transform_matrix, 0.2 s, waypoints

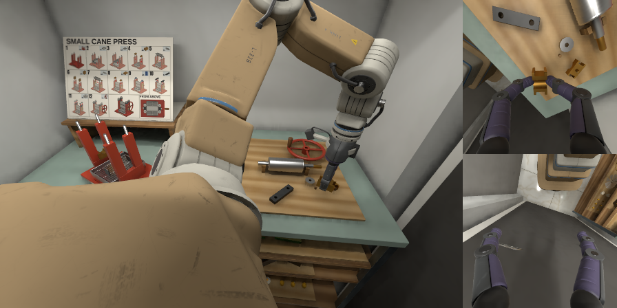R 348 -215 298, 0 0 -100, 0 100 0, 126, tips 0 -74 146, 0 74 147. L 368 435 90, 0 1 -100, 73 68 0, 17, tips 0 17 145, 0 -16 146. Base. Head 80 36. Camera 48 89 478, 14 79 -59, 99 -17 0
right matrix: -1.000 0.000 -0.002 0.348 0.000 1.000 0.000 -0.215 0.002 0.000 -1.000 0.298; gripper: 0.126; thumb: 0.000 -0.074 0.146; index: 0.000 0.074 0.147
left matrix: -0.684 0.729 -0.004 0.368 0.729 0.684 0.005 0.435 0.006 0.001 -1.000 0.090; gripper: 0.017; thumb: 0.000 0.017 0.145; index: 0.000 -0.016 0.146
base: 0.000 0.000 0.000
head: 1.399 0.632

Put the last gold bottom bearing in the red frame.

right matrix: -1.000 0.000 0.000 0.345 0.000 1.000 0.002 -0.217 0.000 0.002 -1.000 0.298
left matrix: -0.691 0.723 0.001 0.366 0.723 0.691 0.000 0.433 -0.001 0.001 -1.000 0.092; gripper: 0.002; thumb: 0.000 0.003 0.139; index: 0.000 0.006 0.136
base: -0.042 -0.061 0.217
